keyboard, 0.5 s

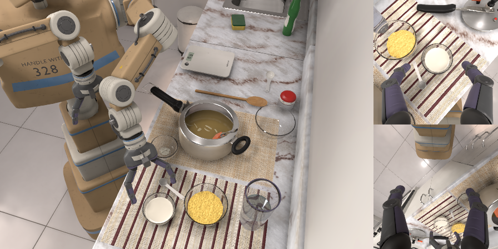R -282 735 619, 0 100 0, 88 0 48, 126, tips 0 -74 146, 0 74 147. L -96 807 388, 27 83 -49, -87 0 -49, 110, tips 0 64 146, 0 -63 147. Camera 919, 0 79 61, 100 0 0

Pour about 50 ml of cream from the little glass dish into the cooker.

L> d5 f29 s11
